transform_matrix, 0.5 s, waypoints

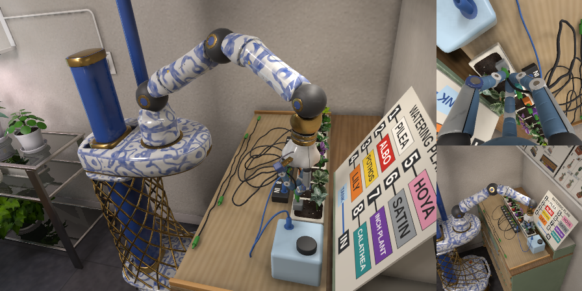R 570 -229 131, -11 6 -99, -49 86 10, 3, tips 0 -15 147, 6 4 146, -4 4 146. Base. Camera 622 -910 661, -31 81 -50, 95 29 -11
matrix: -0.864 -0.492 -0.107 0.570 -0.500 0.864 0.058 -0.229 0.064 0.103 -0.993 0.131; gripper: 0.003; thumb: 0.000 -0.015 0.147; index: 0.006 0.004 0.146; middle: -0.004 0.004 0.146
base: 0.000 0.000 0.000

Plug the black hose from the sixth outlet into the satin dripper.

matrix: -0.868 -0.496 -0.011 0.575 -0.495 0.868 -0.015 -0.234 0.017 -0.008 -1.000 0.129; gripper: 0.006; thumb: 0.000 0.003 0.137; index: -0.013 -0.008 0.132; middle: 0.013 -0.007 0.132
